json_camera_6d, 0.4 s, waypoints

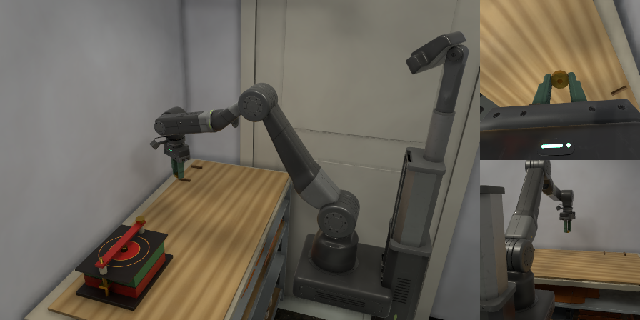R -238 52 1524, -1 90 44, -66 -33 68, 27. Base. Camera 896, 0 -90 -43
{"arm": {"position": [-0.238, 0.052, 1.524], "rotation": [-0.754, 0.281, -0.593, -0.657, -0.334, 0.676], "gripper": 0.027}, "base": [0.000, 0.000, 0.000]}

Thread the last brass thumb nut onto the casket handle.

{"arm": {"position": [-0.276, 0.090, 1.419], "rotation": [-0.273, 0.414, -0.869, -0.962, -0.124, 0.243], "gripper": 0.000}, "base": [0.000, 0.000, 0.000]}
